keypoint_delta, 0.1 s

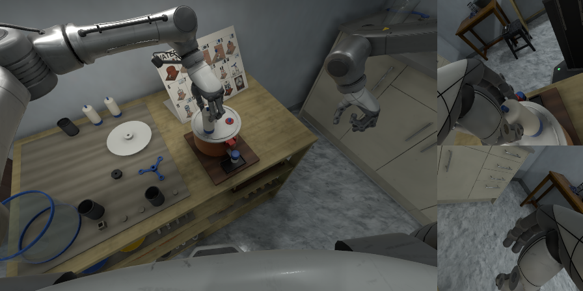R 419 467 406, 0 100 0, 91 0 -42, 42, tips 14 22 134, 26 79 135, 7 80 135, -11 44 71. L -36 439 426, 0 100 0, -71 0 70, 32, tips 15 -27 134, 26 -76 135, 6 -76 135, -11 -43 68. Base. Head -6 56. Camera 672, 0 83 56, 100 0 0

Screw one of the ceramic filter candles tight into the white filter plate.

R500500500497500501505500497t500500500m500500500r500500500 L503500499524500499473500499t500501500i500501500m500501500r500500502 B500500500 E500500
